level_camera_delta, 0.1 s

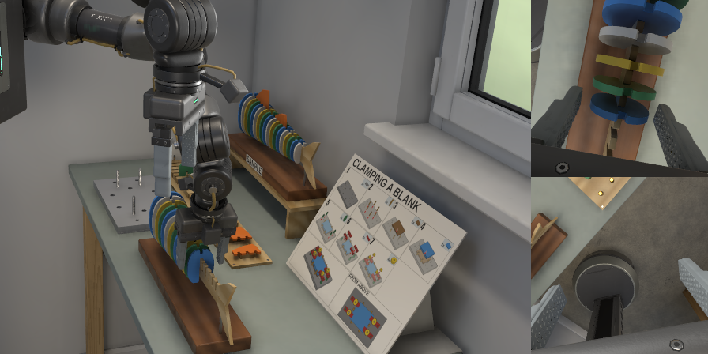R -99 393 995, 0 100 0, -19 0 -98, 110. L -81 714 1343, -9 97 24, 92 -1 38, 71. Base. Camera 835, 2 37 93, 100 -7 0

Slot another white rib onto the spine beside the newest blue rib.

R500500500500500500500 L499451510500500500500 B500500500
